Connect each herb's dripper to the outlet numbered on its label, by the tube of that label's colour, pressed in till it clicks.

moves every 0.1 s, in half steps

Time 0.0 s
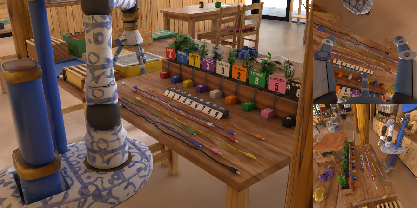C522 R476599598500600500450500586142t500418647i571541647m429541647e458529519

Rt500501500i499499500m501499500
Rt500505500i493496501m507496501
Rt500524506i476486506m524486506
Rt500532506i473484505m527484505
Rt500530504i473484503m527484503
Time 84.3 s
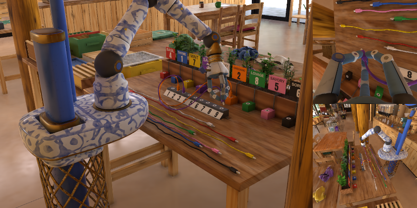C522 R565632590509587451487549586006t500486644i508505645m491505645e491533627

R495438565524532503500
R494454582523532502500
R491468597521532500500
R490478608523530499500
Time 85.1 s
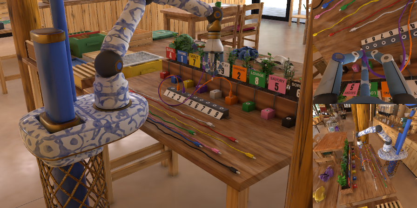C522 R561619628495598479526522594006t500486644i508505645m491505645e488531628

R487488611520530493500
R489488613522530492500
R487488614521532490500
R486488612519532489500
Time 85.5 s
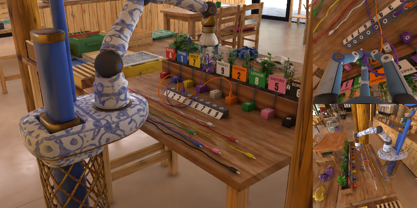C522 R559616652498600494547506588006t500486644i508505645m491505645e484533632

R487488614518530487500
R487488614518530487500e472514532
R487490611520530486500e470518536
R487496611517530486500e470522536
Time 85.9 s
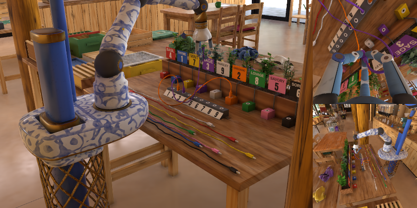C522 R556613679509599507568489573006t500486644i508505645m491505645e479536639

R488508608515528484500
R490540596512522487500
R493572575509516489500
R499596551506510492500t500527481i463481462
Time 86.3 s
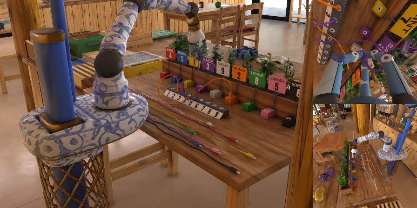C522 R554621699519597512577477559006t500486644i508505645m491505645e476544647

R502606530
R506602516503500495500
R509592513503498495500e505544522
R509572511505498493500e506538519
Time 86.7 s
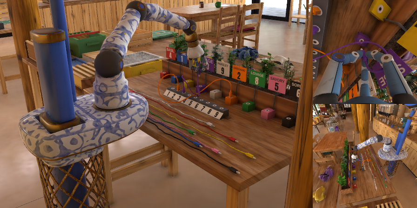C522 R555642705523596514577473557006t500486644i508505644m491505645e477554653

R511552509505500493500
R508526503
hold
hold
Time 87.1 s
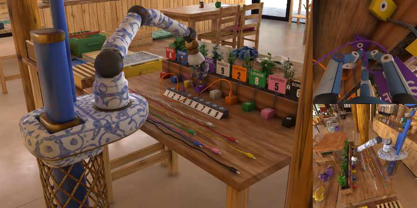C522 R557649706526595516577470557006t500486644i508505644m491505645e478557655

hold
Rt500528480i464479463m537479463
hold
R499502498
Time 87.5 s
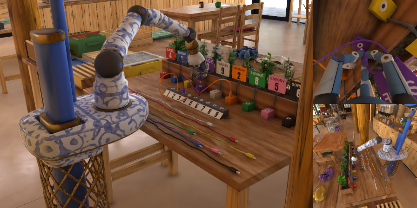C522 R557649706526595516577470557006t500486644i508504644m490505645e478557655

R496508498501500502500
R494514500
R497516500
R500514500
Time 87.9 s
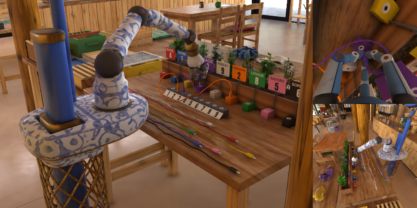C522 R556652706525595516577470557006t500486644i508504644m490505645e478558655

R503510497
R504508499
R504506499
R503508500
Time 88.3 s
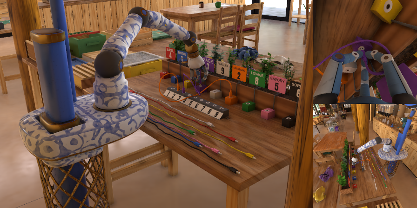C522 R557653706525595516577470557006t500486644i508504644m490505645e479559655

R502510499
R499510498
R499512498
R499512498
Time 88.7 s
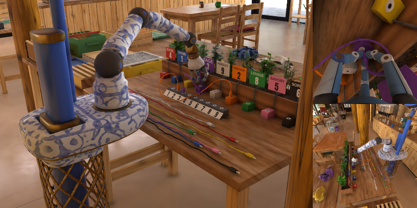C522 R557655706526595517577470557006t500487644i508505644m491505645e479560655

hold
hold
R498510501
R497512500
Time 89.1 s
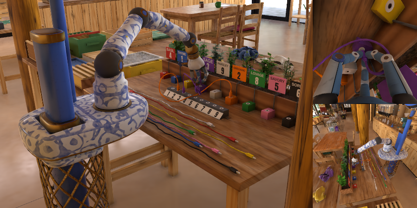C522 R557655706526595517577469556006t500487644i508505644m491505645e479560655

R496516498
R496520498
R496518498
R496522498
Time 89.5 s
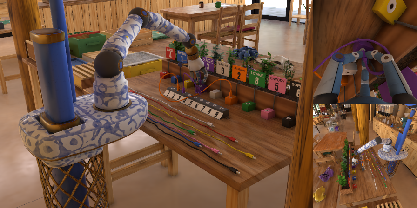C522 R557656706526595517577469556006t500487643i508505644m491505645e479560656

R496526498
R496530498
R496534498
R497534497
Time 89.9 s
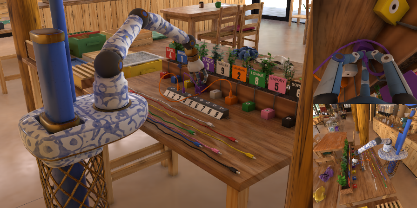C522 R557658706526595517576469556006t500489642i508506644m491507645e479561656

hold
hold
R497514500
R497506500
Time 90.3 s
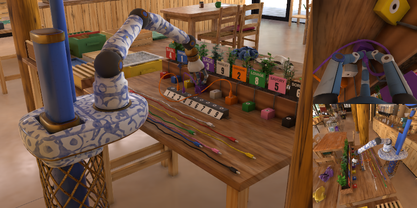C522 R557658706526595517577469556006t500489642i508506645m491507645e480561656

R500500500
R500494500
R500492500
hold
